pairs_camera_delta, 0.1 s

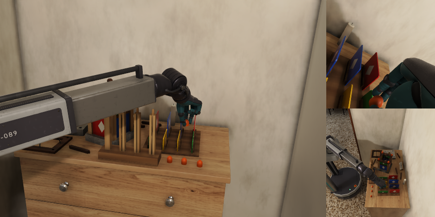R 88 48 1162, 4 91 42, 54 -37 76, 13, tips 15 33 122, 24 60 122, 6 61 122, -8 29 64, -17 31 57. Base. Camera 1492, 3 -95 -33

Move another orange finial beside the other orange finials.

position x=+30 y=+29 z=-35 rotation rx=+0.1 ry=-1.0 rz=-0.3 grip=-13 thumb thumb_x=+1 thumb_y=+9 thumb_z=-3 index index_x=-1 index_y=-4 index_z=-1 middle middle_x=+0 middle_y=-4 middle_z=-1 ring ring_x=+0 ring_y=+0 ring_z=-1 little little_x=+1 little_y=+0 little_z=+1 | base forward=+0 left=+0 turn_left=+0.0
